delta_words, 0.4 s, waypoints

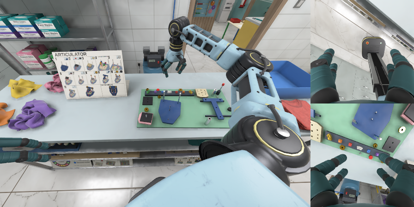R 97 364 538, -1 100 3, -94 0 -35, 62, tips 19 -37 122, 19 40 126, -19 41 126, -19 -40 126. L -344 299 52, 0 100 0, 84 0 55, 112, tips 19 66 131, 19 -66 131, -19 -66 131, -19 66 131. Base. Head -33 50. Camera 574, 0 76 64, 100 0 0

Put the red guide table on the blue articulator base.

R left 22 down 46 away 25 tipaway 4 cw 5 tipleft 1 close 27t500512488i500485484m500484484r500515484 L right 0 B500500500
